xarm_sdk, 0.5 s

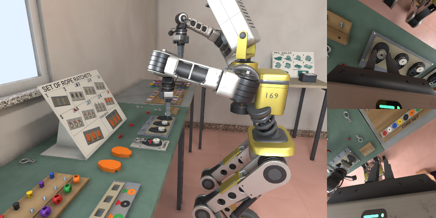R 391 -329 314, 0 0 -100, -27 -96 0, 15. L 389 -50 51, 0 0 -100, -33 94 0, 27. Base. Camera 89 1001 425, 28 -91 -31, -96 -29 0
right.set_servo_cartesian([390.9, -329.0, 313.6, -179.9, 0.3, -15.4])
right.set_gripper_position(113)
left.set_servo_cartesian([389.3, -50.1, 50.5, 179.8, 0.2, -160.5])
left.set_gripper_position(210)
base.move(0.0, 0.0, 0.0)

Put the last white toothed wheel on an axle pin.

left.set_servo_cartesian([388.0, -49.7, 42.6, 179.8, 0.2, -160.9])
left.set_gripper_position(1)
